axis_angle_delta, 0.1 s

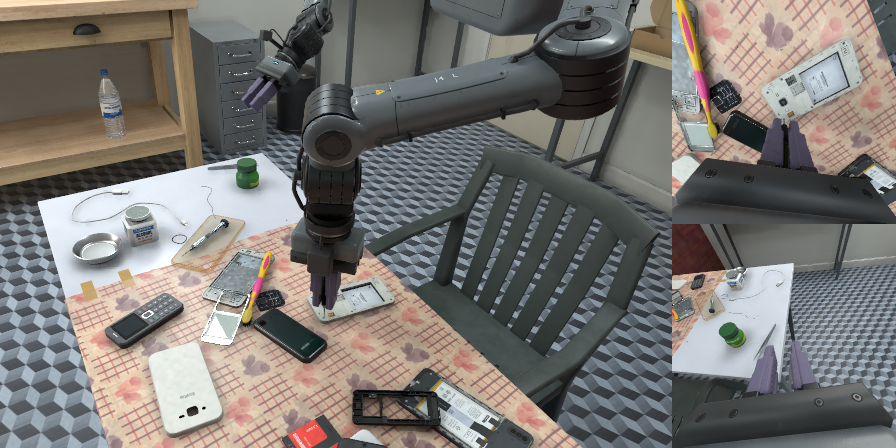R 454 -265 120, 77 28 -58, 35 -94 0, 22. L 530 356 51, 0 0 -100, -76 64 0, 10. Base. Camera 782 882 579, -37 -74 -56, -91 41 5

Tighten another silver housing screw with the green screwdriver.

right position: 0.0 0.0 0.0; rotation: 0.32 -0.31 0.89 0.1
left position: 0.1 0.1 0.0; gripper: 0.0
